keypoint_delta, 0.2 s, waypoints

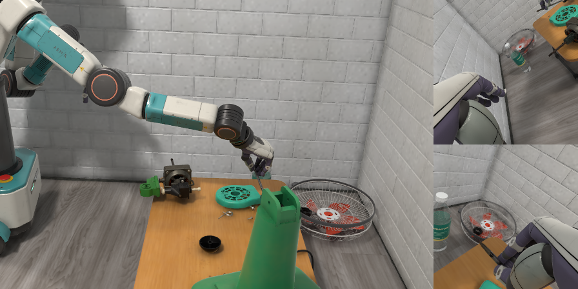R 134 605 1177, -4 97 24, 94 -5 35, 0, tips 17 41 121, 21 56 121, 6 55 122, -12 52 118, -28 53 106. L -350 493 1413, 0 100 0, -98 0 -21, 93, tips 15 10 122, 21 -103 119, 4 -105 123, -13 -106 119, -28 -101 98. Camera 951, 2 41 91, 100 -4 0

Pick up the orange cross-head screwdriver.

R491499484502499504502498502t503536477i498473486m499486492r500499499l500500500 L499500500501499500501499500
